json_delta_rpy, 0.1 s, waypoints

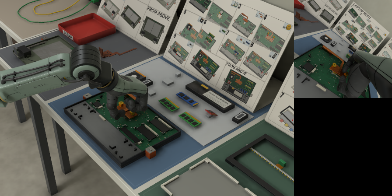R 548 -50 24, 0 0 -100, 93 37 0, 4, tips 23 40 128, 24 73 131, 8 52 86, -13 49 76. Base. Camera 350 -1024 790, 21 79 -58, 96 -27 -3

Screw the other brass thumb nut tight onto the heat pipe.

{"arm": {"position": {"x": 8.1, "y": -14.2, "z": 0.8}, "rotation": {"roll": -0.6, "pitch": -0.3, "yaw": -0.1}, "grip": 0.04, "thumb": {"thumb_x": -0.2, "thumb_y": -0.2, "thumb_z": 0.1}, "index": {"index_x": 0.2, "index_y": 0.0, "index_z": 0.0}, "middle": {"middle_x": 0.0, "middle_y": 0.1, "middle_z": 1.0}, "ring": {"ring_x": 0.0, "ring_y": 0.1, "ring_z": 0.9}}, "base": {"forward": 0.0, "left": 0.0, "turn_left": -0.1}}
